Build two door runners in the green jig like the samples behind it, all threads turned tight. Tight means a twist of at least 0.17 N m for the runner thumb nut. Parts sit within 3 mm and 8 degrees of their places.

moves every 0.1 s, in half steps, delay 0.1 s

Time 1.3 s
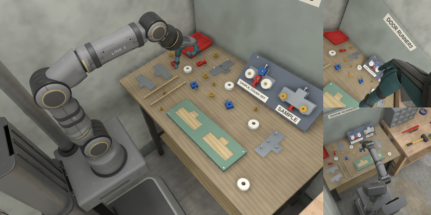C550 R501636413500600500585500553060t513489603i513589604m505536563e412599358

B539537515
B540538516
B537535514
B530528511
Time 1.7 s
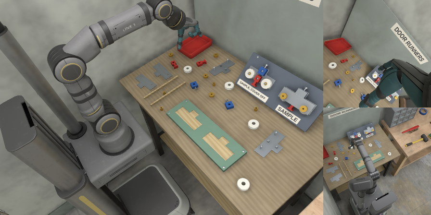C550 R504637441500600500582500557060t513489603i513589604m505536563e418599379

B520518508
B508508504
hold
hold
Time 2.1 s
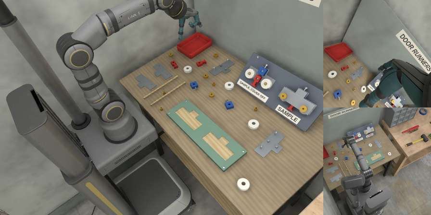C550 R505637452500600500581500558060t513489603i513589604m505536563e420599392

hold
hold
hold
hold
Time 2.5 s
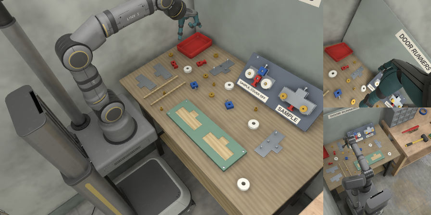C550 R505637451500600500581500558060t513489603i513589604m505536563e420599392

R507512505502508501500t500503501i500497501
R516528510502518501500t500505501i500496501
R530552522503536503500t500504501
R544572531505554504500t500505501i500493501
R556588539509570503500t500506501i500494501m500500499
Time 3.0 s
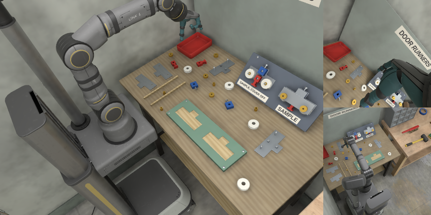C550 R507640453499600501586500551054t513494604i513585605m505536563e421599393

R563596544510582502500t500520502i500480502m500500498
R565598549513586500500t500503500i500499500m500501500
R566598552513588498500t500512500i500487500m500500499
R566598552512590496500t500493498i500508498m500500501
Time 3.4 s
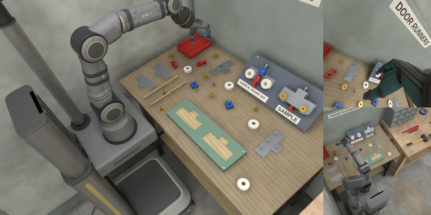C550 R516656460498600506599501510035t513506606i513571607m505536562e431600401

R567598550510590495500t500506500i500494500m500500499
R567598550511590493500t500492499i500510499m500500501
R567598550511590493500i500507499
R563598548510588491500
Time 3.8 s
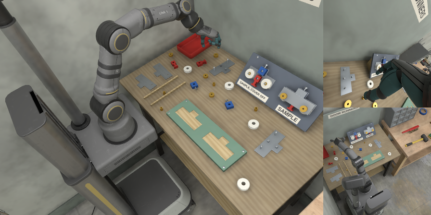C550 R527672469504599512592501461035t513506605i513572606m505537562e446608416

R560598547508582490500
R548600538507568492500
R536600530505550493500
R522598516504530495500
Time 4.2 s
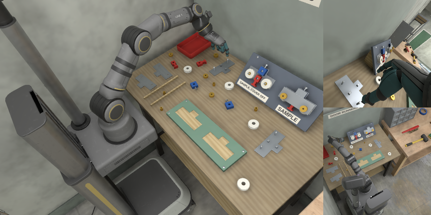C550 R537688477514598512564500423046t513499605i513580605m505536563e458628434

R510594508
R504576501501506498500
R503556499
R503530499
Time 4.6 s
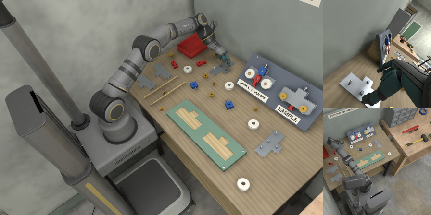C550 R540704479518598511553500415046t513499605i513580605m505536563e462641439

R501514498
hold
hold
hold
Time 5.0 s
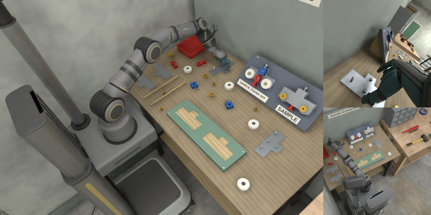C550 R540708479518598511552500415046t513499605i513580605m505536563e463643440

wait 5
R501498498
hold
hold
R504500501t500505500i500495500
R505502504
R505508504i500495500m500500499
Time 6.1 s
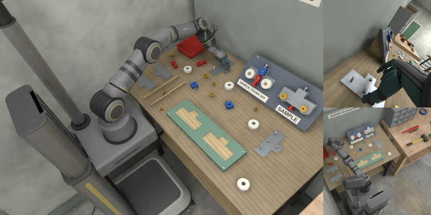C550 R540708479518598511552500415043t513501605i513577605m505536563e463643440

R503514503t501517500i501482500m500500498
R501520503t500503500i500496500m501500500
R502526501t500497500i500504500m500500501
R502524501m500500501
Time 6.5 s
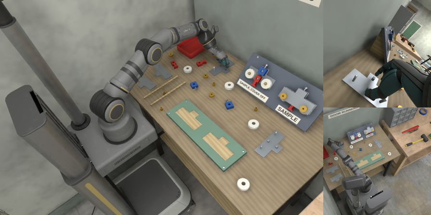C550 R541710480518598511552500415029t513510605i513567605m505536562e464646441

R503518499
R501510498
hold
hold
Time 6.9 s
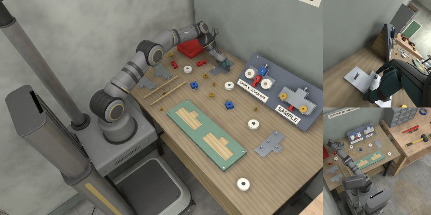C550 R541713480518598511552500415038t513504605i513574605m505536563e464648441

hold
Rt500501500i500498500
Rt500504500i500496500
Ri500496500
Ri500496500
Rt500503500i500495500
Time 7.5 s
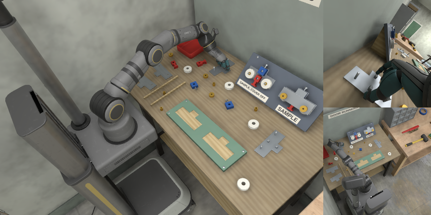C550 R541713480518598511552500415034t513507605i513571605m505536563e464648441

Rt500503500i500495500
Rt500503500i500495500
Rt500504500i499500500
Rt500504500i500501500
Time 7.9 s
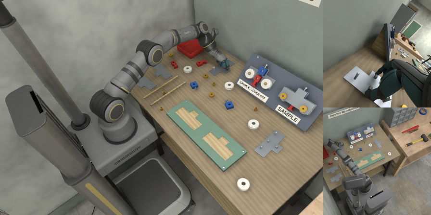C550 R541713480518598511552500415029t513510605i513566606m505536563e464648441

Rt499500500
Rt500506499i501491499m500500499
Rt501514498i502483497m500500497
Rt501520496i502478495
Rm500500497
Rt502521496i502479495m500500497
hold
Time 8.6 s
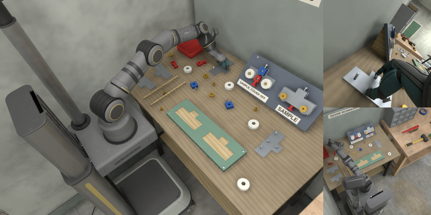C550 R541713480518598511552500415024t513513604i513564605m505536559e464648441

Rm500500497
hold
hold
Rm500500498
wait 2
R500486500m500501498
R500470500
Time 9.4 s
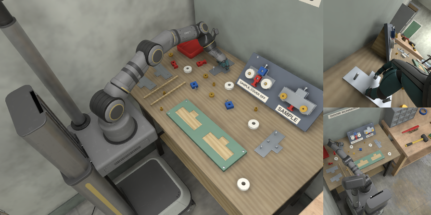C550 R541713480518598511552500415024t513513605i513563605m505537554e464648441

R501442498
R500418494502498501500
R496400475502490501500
R493396449500478500500
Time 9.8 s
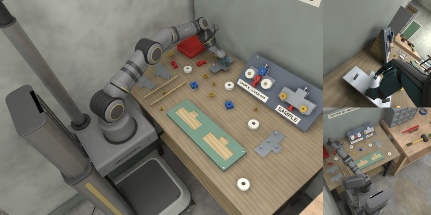C550 R541706480518598511553500415025t513513605i513563605m505538553e463644440

R485406412500464500500
R480420380500450500500
R475444353499438502500
R470468336499430502500
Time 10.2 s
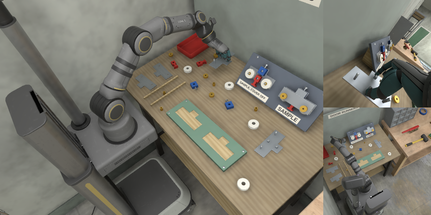C550 R540691468516598514567500425025t513513605i513563605m505538553e456622430

R467488326499426502500
R465498326499426502500
R468500348499434502500
R475500376500446500500
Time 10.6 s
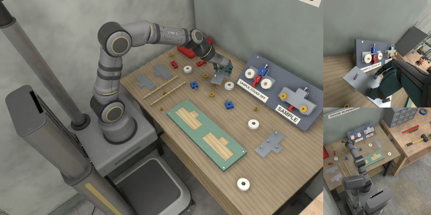C550 R535687441508598519591501458025t513512605i513563605m505538553e445605408

R482498398500454500500
R486498408500460500500
R488496409498460499500e484494450
R488496409498460499500e488496451
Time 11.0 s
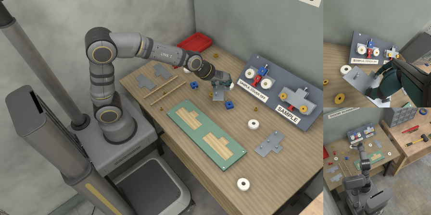C550 R530687422502598521599501486025t513512605i513563605m505538553e438601397

R486496408498460499500
R487498402500458500500
R483502383501448498500
R479508358503438499500
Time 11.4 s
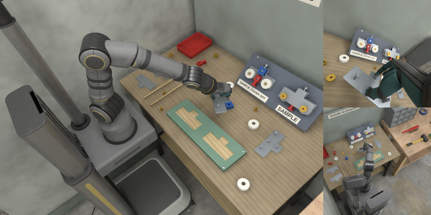C550 R528687407497598520600501508025t513512605i513563605m505538553e437600390

R477528345501430498500
R476554349501432498500
R478578377501444498500
R483588411500460500500
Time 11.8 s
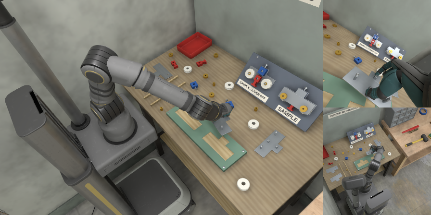C550 R524691383490598519590501543025t513512605i513563605m505538553e442604377

R490578450500478500500
R496560477
R500536494
R500516500
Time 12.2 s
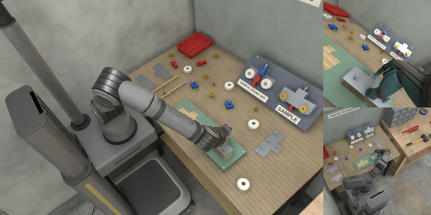C550 R522704372488598517581500558025t513512605i513563605m505538553e449612365

hold
hold
hold
hold
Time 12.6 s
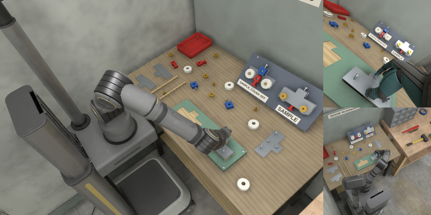C550 R522707372488598517581500558025t513512605i513563605m505538553e449613364

hold
hold
hold
R501498503
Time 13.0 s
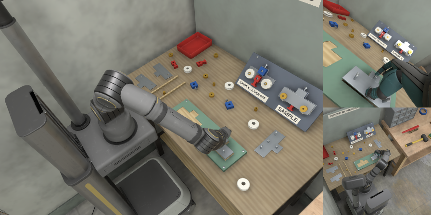C550 R522707372488598517581500558025t513512605i513563605m505538553e449613364

hold
hold
R501500503498500499500
R503504503495500496500
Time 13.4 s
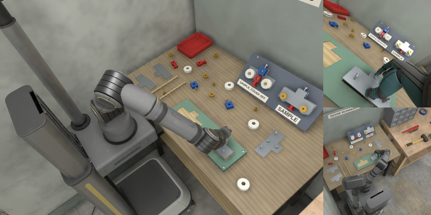C550 R522707372488598517581500558025t513512605i513563605m505538553e449613364

R503508503493500495500
R501510503
R501510503
R502510501
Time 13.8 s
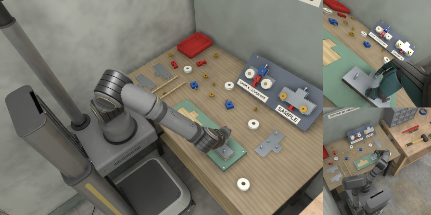C550 R522708372489598514581500558025t513512605i513563605m505538553e449612364

R502510501
R500512500
hold
hold
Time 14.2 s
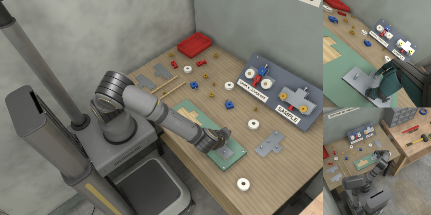C550 R522710372490598514581500558025t513512605i513563605m505538553e450613363

R502502501
hold
hold
R502498501
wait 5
R499500502t501513498i501489498
R499498502t500501500i500499500
Rt500499500i500501500
Rt500498500i500501500
R500498500t500498500i500501500
R500494500t500498500i500502500
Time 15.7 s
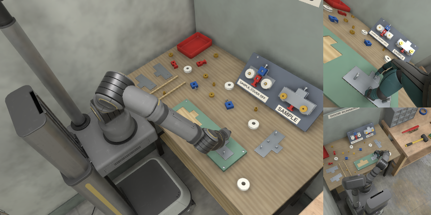C550 R522710372490598514581500558029t513510605i513565605m505538553e450613363

R502484501t500494500i500509500m500499503
R502472501t500489500i500513500m500499506
R501454503i500511500m500499507
R499440502m500500505
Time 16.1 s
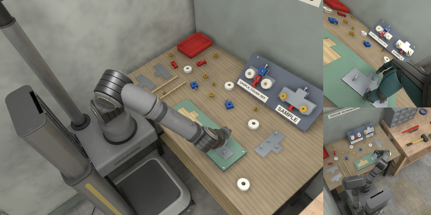C550 R522707372490598514581500558041t513502605i513576606m505536557e449612364

R499440502t500498500m500500504
R500450500
R502470501
hold
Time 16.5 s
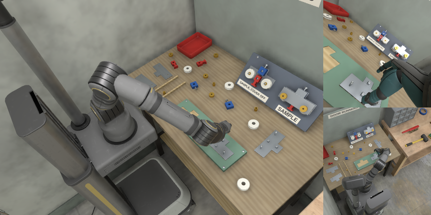C550 R522698372490599514581500558047t513498605i513579606m505536562e446609368

hold
hold
hold
B496500500
B483500500
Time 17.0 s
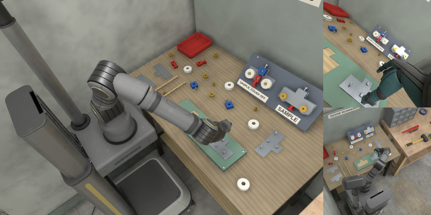C550 R522697372490598514581500558046t513498605i513579606m505536562e446608369

R498498499 B467500500
B456500500
B455499501
B464499501
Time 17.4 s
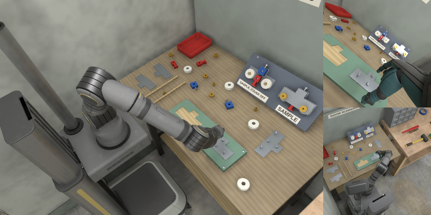C550 R512697365490598514581500558046t513498605i513579606m505536562e436608362

B480500500
hold
hold
hold
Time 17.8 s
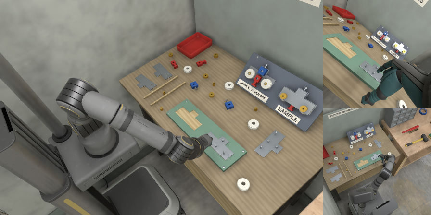C550 R504697359490598514581500558046t513498605i513579606m505536562e428608356

hold
hold
hold
R504500501500502500500
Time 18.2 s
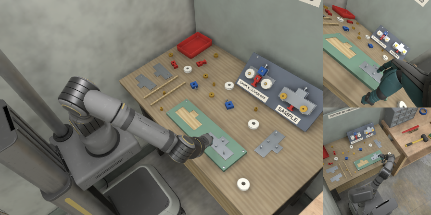C550 R504697360490598514581500558046t513498605i513579606m505536562e428608356

R514500503500510500500
R532500505500520500500
R565500509500542500500
R598500512502564501500
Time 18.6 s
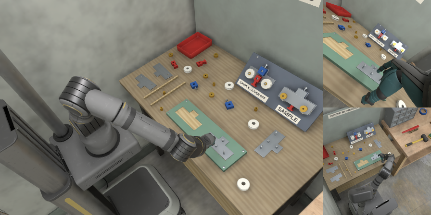C550 R507697360491598515585500553046t513498605i513579606m505536562e429608357

R624498515502582501500
R640500519502594501500
R648500520503600499500
R654500522501602498500
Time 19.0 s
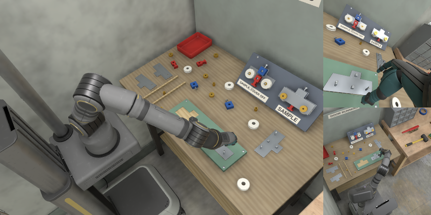C550 R527697362496598519600502510046t513498605i513579606m505536562e436610361

R656498522501602496500
R656496522499602496500
R647496523498596495500
R633502525496586494500
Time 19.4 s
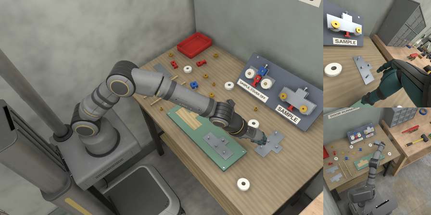C550 R552698364507598520588504453046t513498605i513579606m505536562e452620380

R603524527496566494500
R570550523495546496500
R538560514497526497500
R515554505
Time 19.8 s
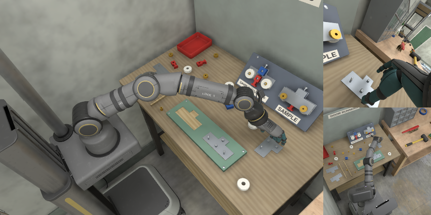C550 R569703368515598514566501425046t513498605i513579606m505536562e465643392

R504534499
hold
hold
hold
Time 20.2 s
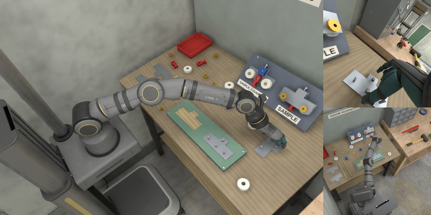C550 R570709368516598513563500423046t513498605i513579606m505536562e467650392

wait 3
R498504499t500503500i500496500
R498510499
R498518499i500496500
R500524500t500503500i500496500
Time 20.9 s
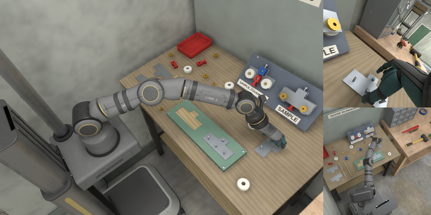C550 R570709368516598513563500423043t513501605i513576606m505536562e467650392

R500522500i500496500
R501518498i500496500
Rt500502500i500496500
Rt500502500i500496500
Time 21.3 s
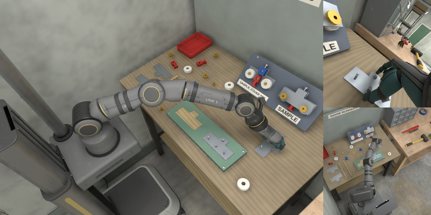C550 R570713368516598513564500423038t513503605i513572606m505536562e468651392

Ri500496500
R500500500t500502500i500496500
Ri500495500
Rt500502500i500495500
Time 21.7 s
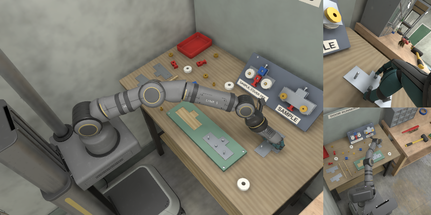C550 R570713368516598513564500423033t513506605i513567606m505536562e468652392

Rt500503500i499500500
hold
Rt500503500
Rt499503500
